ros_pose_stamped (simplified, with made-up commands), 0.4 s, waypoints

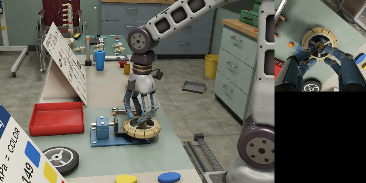R 623 -218 95, 0 0 -100, -56 83 0, 22, tips 19 -19 147, 18 19 147, -18 19 147, -18 -19 146. Camera 805 630 551, -18 -90 -39, -98 18 4
pose: {position: {x: 0.6230, y: -0.2178, z: 0.0952}, orientation: {x: -0.292, y: 0.956, z: 0.001, w: 0.000}}
gripper: {position: 0.0215}
thumb: {thumb_x: 0.0189, thumb_y: -0.0187, thumb_z: 0.1466}
index: {index_x: 0.0184, index_y: 0.0189, index_z: 0.1466}
middle: {middle_x: -0.0184, middle_y: 0.0188, middle_z: 0.1466}
ring: {ring_x: -0.0184, ring_y: -0.0189, ring_z: 0.1465}

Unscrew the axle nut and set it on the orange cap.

pose: {position: {x: 0.6305, y: -0.2225, z: 0.0888}, orientation: {x: -0.106, y: 0.994, z: 0.001, w: 0.000}}
gripper: {position: 0.0220}
thumb: {thumb_x: 0.0188, thumb_y: -0.0192, thumb_z: 0.1471}
index: {index_x: 0.0184, index_y: 0.0192, index_z: 0.1467}
middle: {middle_x: -0.0184, middle_y: 0.0190, middle_z: 0.1470}
ring: {ring_x: -0.0184, ring_y: -0.0186, ring_z: 0.1472}
